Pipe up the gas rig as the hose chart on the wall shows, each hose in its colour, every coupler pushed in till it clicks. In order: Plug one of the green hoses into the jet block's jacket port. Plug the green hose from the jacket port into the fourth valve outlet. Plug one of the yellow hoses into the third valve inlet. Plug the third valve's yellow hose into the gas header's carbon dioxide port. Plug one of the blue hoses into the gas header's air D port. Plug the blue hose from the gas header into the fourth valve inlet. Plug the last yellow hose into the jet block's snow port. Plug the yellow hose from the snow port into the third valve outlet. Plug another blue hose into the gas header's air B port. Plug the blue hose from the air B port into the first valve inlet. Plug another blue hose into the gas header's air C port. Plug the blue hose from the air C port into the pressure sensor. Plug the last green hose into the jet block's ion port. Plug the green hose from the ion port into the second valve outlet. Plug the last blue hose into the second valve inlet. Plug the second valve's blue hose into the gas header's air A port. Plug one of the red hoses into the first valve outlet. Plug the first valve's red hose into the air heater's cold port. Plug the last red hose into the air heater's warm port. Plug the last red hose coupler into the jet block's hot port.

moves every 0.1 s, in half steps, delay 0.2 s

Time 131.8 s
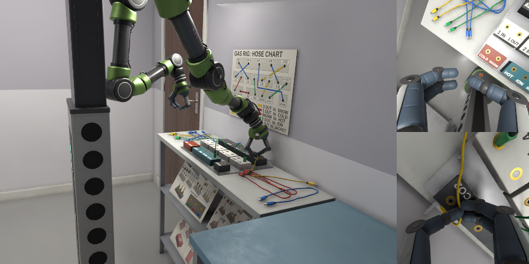C514 R569614593501600500401501516000t500492628i512505631m488504630e506519534 L475569642488595528578527443016t500517629i512484631m488484631e414539574

hold
hold
hold
hold
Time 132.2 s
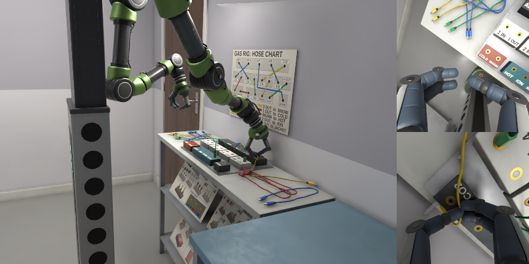C514 R569614593501600500401501516000t500492628i512505631m488504630e506519534 L475569642488595528578527443016t500517629i512484631m488484631e414539574

hold
hold
R496502495
R496492495
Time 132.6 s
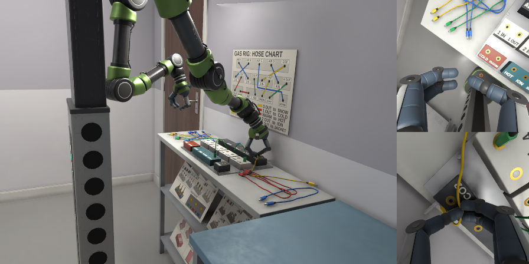C514 R569614593501600500401501516000t500492628i512505631m488504630e506519534 L475569642488595528578527443016t500517629i512484631m488484631e414539574

R496482495
R496470495
R497458496
R497450496
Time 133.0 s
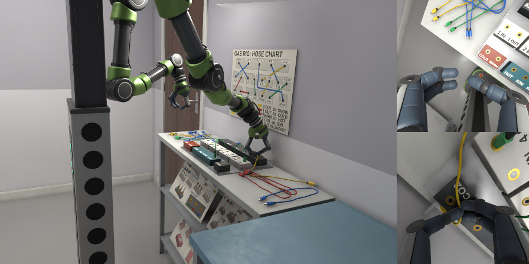C514 R569612593500600500401500516000t500492629i512505631m488504630e505520533 L475569642488595528578527443016t500517629i512484631m488484631e414539574

R497448496
R498448499
R498456499
hold
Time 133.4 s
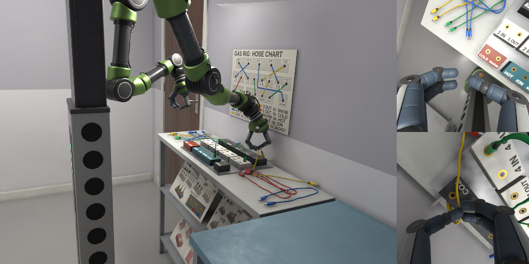C514 R569604592500600500401500516000t500492629i512505631m488504630e502524528 L475569642488595528578527443016t500517629i512484631m488484631e414539574

R499486497
hold
hold
hold
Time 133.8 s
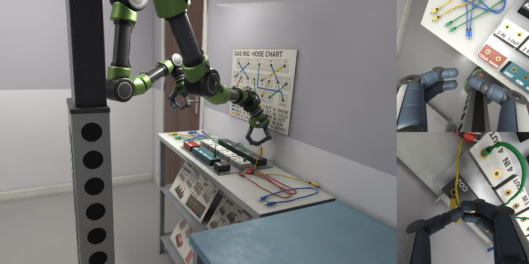C514 R569600592500600500401500516000t500492629i512505631m488504630e501524528 L475569642488595528578527443016t500517629i512484631m488484631e414539574

hold
hold
hold
R501490494508502497500
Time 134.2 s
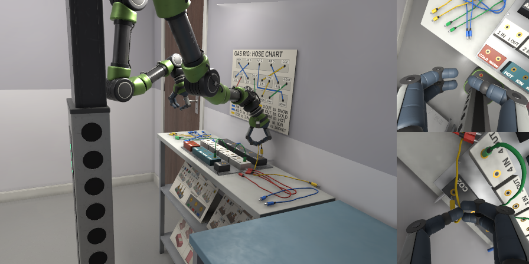C514 R569600592500600500401500516000t500492629i512505631m488504630e501524528 L475569642488595528578527443016t500517629i512484631m488484631e414539574

R502484487518504496500
R505478469530504493500
R508478450540506491500
R515486431546506490500
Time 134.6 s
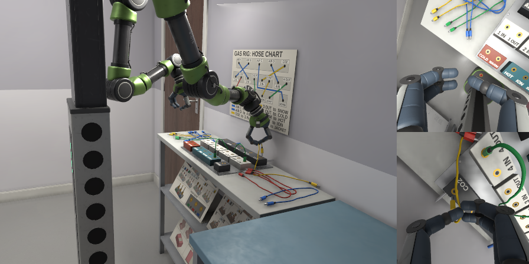C514 R569599592501600505402501518000t500492629i512505631m488504630e500526525 L475569642488595528578527443016t500517629i512484631m488484631e414539574

R518496421547506491500
R519514418547506491500
R519530420546508490500
R516548429546508490500
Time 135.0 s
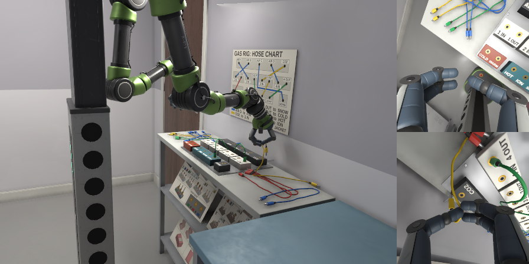C514 R572597580508594533402501521000t500492629i512505631m488504630e490536505 L475569642488595528578527443016t500517629i512484631m488484631e414539574

R513562444541508490500
R508560462536506491500
R502552479526504493500
R499532488516502495500
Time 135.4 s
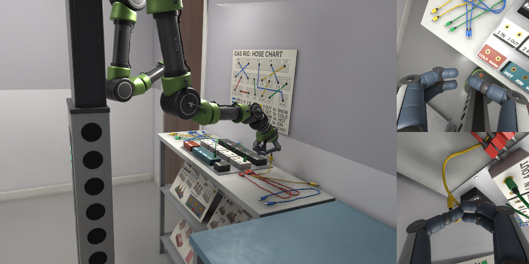C514 R575605572513585551403500525000t500493629i512504631m488504630e484538497 L475569642488595528578527443016t500517629i512484631m488484631e414539574

hold
R499506497
hold
hold
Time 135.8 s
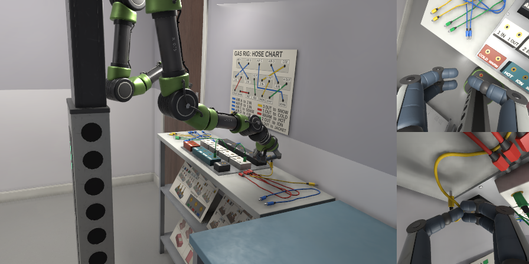C514 R575610570516579559403500526000t500493629i512504631m488504630e482539494 L475569642488595528578527443016t500517629i512484631m488484631e414539574

R498498499
hold
hold
hold
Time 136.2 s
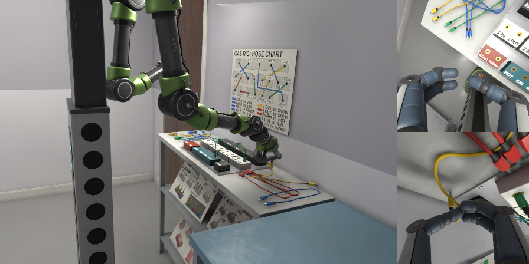C514 R575610570516579559404500526000t500493629i512504631m488504630e483539494 L475569642488595528578527443016t500517629i512484631m488484631e414539574

hold
hold
R497500501
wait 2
R498498499
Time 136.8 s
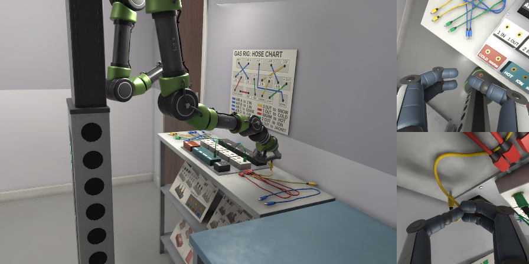C514 R575610570516579559404500526000t500493629i512504631m488504630e482539494 L475569642488595528578527443016t500517629i512484631m488484631e414539574

hold
hold
hold
R502504496
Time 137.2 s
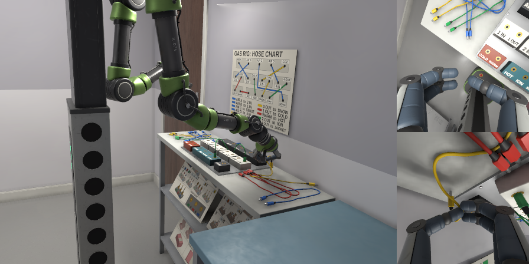C514 R575610570516579559403500526000t500493629i512504631m488504630e483539494 L475569642488595528578527443016t500517629i512484631m488484631e414539574

R505510494
R507514481492500503500
R506516467481500506500
R503518450469500509500
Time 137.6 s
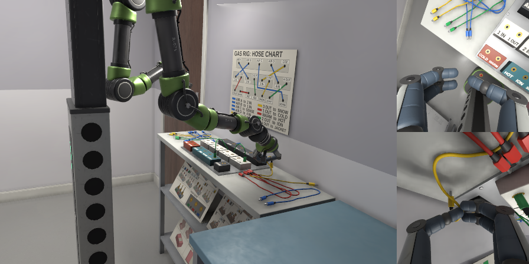C514 R575611570516579559404500526000t500493629i512504631m488504630e483539494 L475569642488595528578527443016t500517629i512484631m488484631e414539574

R500522439459500510500
R497522436453500512500
R493522438451500513500
R492518449456500511500
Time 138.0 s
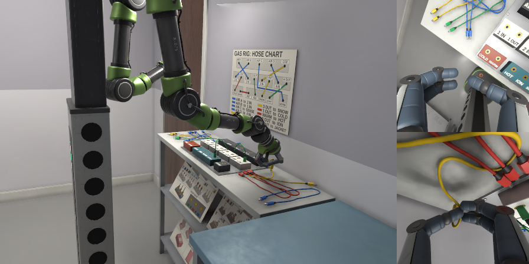C514 R576614563513587547403500526000t500493629i512504631m488504630e484538495 L475569642488595528578527443016t500517629i512484631m488484631e414539574

R491514460466500510500
R493506474479500505500
hold
R496500494496500500500
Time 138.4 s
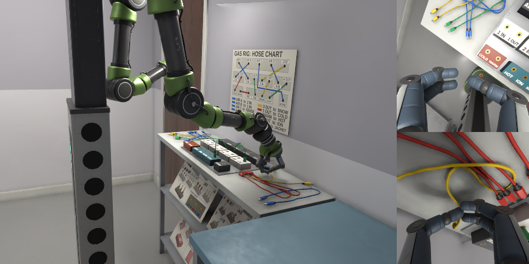C514 R575618554507597524403500526000t500493629i512504631m488504630e487538497 L475569642488595528578527443016t500517629i512484631m488484631e414539574

hold
hold
R498498499
hold
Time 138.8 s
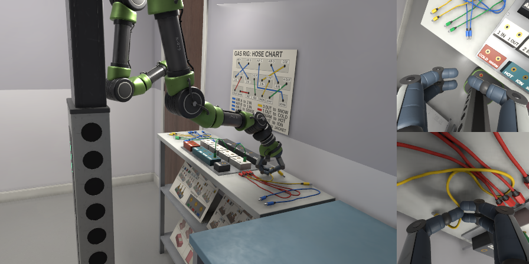C514 R575619552506598520403500526000t500493629i512504630m488504630e488538498 L475569642488595528578527443016t500517629i512484631m488484631e414539574

hold
hold
R501498498500486500500
R503496499497470501500
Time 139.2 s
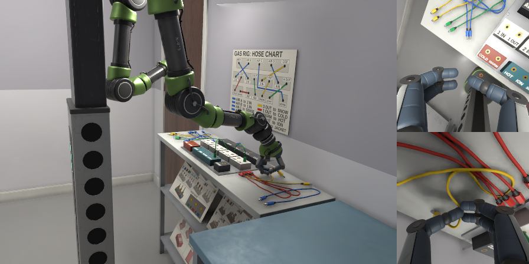C514 R575619552506598520403501526000t500493629i512504630m488504630e488538498 L475569642488595528578527443016t500517629i512484631m488484631e414539574

R504496500497458501500
R504496500498454499500
R505496498498454499500
R504498500498454499500
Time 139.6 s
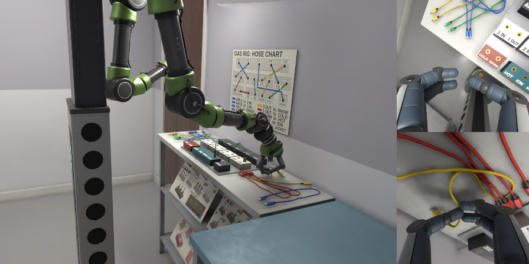C514 R575618552502598519401500510000t500493629i512504630m488504630e488537497 L475569642488595528578527443016t500517629i512484631m488484631e414539574

R504498500498454499500
R504500500498454499500
R504502500498454499500
R504502502498458499500
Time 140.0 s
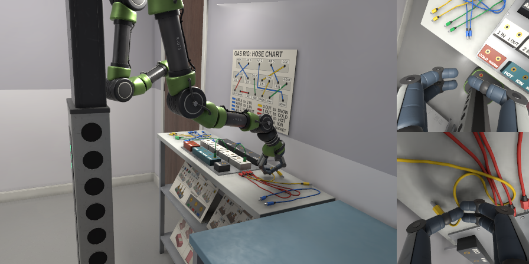C514 R576618552497598518401500484000t500493629i512504630m488504630e490537497 L475569642488595528578527443016t500517629i512484631m488484631e414539574

R504502502498470499500
hold
R498500499
hold
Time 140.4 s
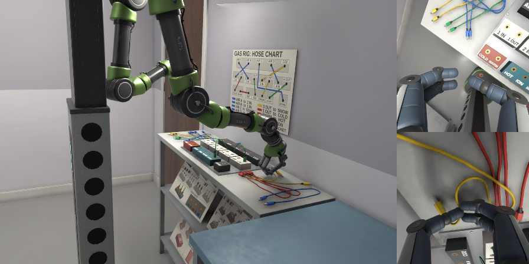C514 R577619553494599516407500464000t500493629i512504630m488504630e492537497 L475569642488595528578527443016t500517629i512484631m488484631e414539574

hold
hold
hold
Rt500501499i500500499m500501499
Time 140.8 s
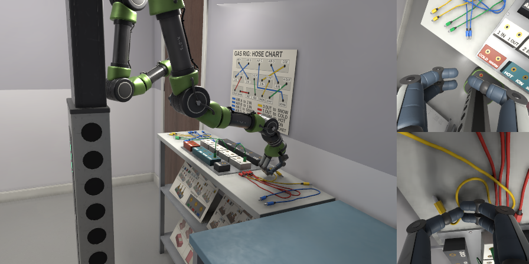C514 R577619553494599515407500462000t500493629i512504630m488504630e492537497 L475569642488595528578527443016t500517629i512484631m488484631e414539574

Rt500495500i500507500m500507500
Rt500491501i500511500m500511501
Rt500490501i500511500m500511501
hold
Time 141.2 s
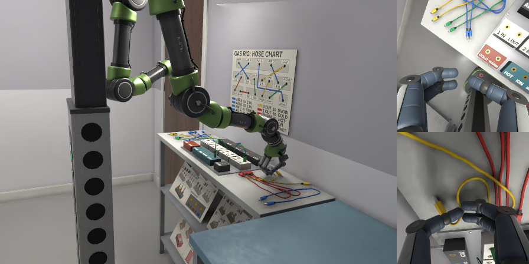C514 R577619553494599515407500462000t500491629i512507630m488507630e492537497 L475569642488595528578527443016t500517629i512484631m488484631e414539574

Rt500497500m500503500
Ri500501500
hold
Rt500501500
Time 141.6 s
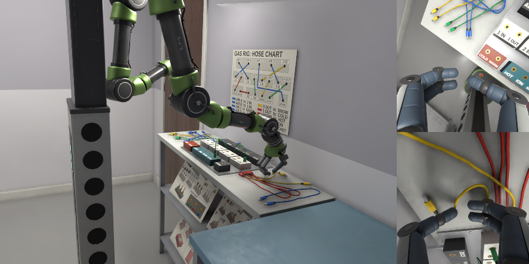C514 R577619553494599515407500462016t500482629i512516630m488516631e492537497 L475569642488595528578527443016t500517629i512484631m488484631e414539574

hold
hold
R498496499
R498490499
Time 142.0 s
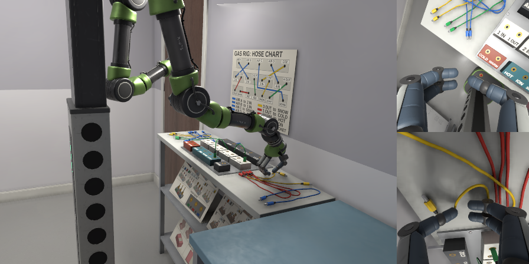C514 R577619553494599515407500462016t500483629i512516630m488516631e492537497 L475569642488595528578527443016t500517629i512484631m488484631e414539574

R499482497
R499470497
R499458497
R499448497500498500500
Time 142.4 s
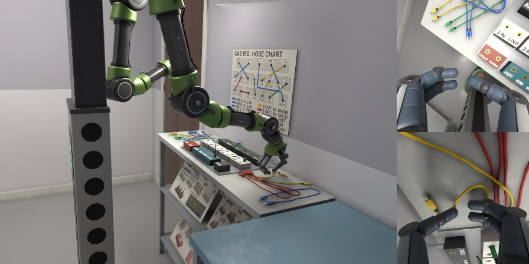C514 R577617552494599515407500462016t500483629i512516630m488516631e491537497 L475569642488595528578527443016t500517629i512484631m488484631e414539574

R501446498
R500458500
hold
hold
